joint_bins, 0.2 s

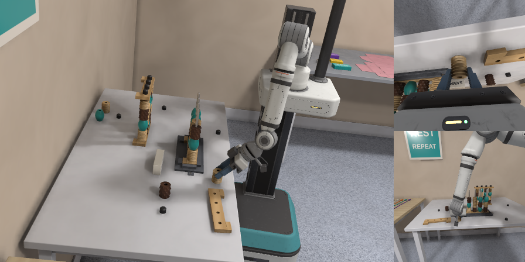R joints 14 64 100 93 -40 -25, 563 -272 44, 2 -66 -75, 100 3 0, 37. Torso joints 602. Base. Camera 1951 -324 916, -89 -3 -46, -10 99 12

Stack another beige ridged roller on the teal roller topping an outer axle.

128 127 128 128 128 127 0 128 128 128 128
